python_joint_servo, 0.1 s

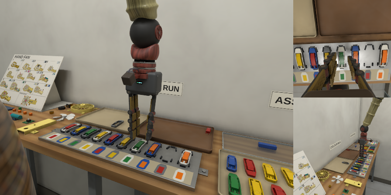R joints 9 20 38 101 1 20 -9, 503 -69 57, 0 0 -100, 0 -100 0, 32. Torso joints 288. Base. Camera 85 -257 267, 90 38 -22, 40 -92 4
arm.servo_j([0.149, 0.355, 0.672, 1.759, 0.012, 0.350, -0.161])
arm.gripper.move(0.032)
torso.move(0.288)
base.move(0.000, 0.000, 0.000)

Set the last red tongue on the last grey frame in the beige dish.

arm.servo_j([0.206, 0.389, 0.647, 1.698, 0.124, 0.401, -0.311])
arm.gripper.move(0.014)
